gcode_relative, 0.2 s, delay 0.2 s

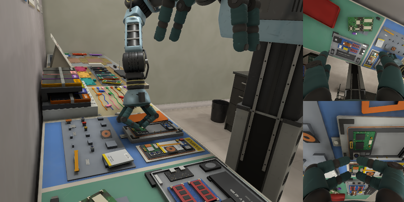R 297 -262 38, 11 31 -95, -95 32 0, 11, tips 19 -14 110, 19 13 109, -19 12 109, -19 -13 109. L 449 22 350, 0 0 -100, 0 -100 0, 112, tips 19 66 131, 19 -66 131, -19 -66 131, -19 66 131. Base. Camera 726 201 356, -68 -66 -32, -71 70 7

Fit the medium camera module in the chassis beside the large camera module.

T1 G91 G1 X12.0 Y-39.6 Z0.1 A-6.6 B2.2 C-0.3 S10.7
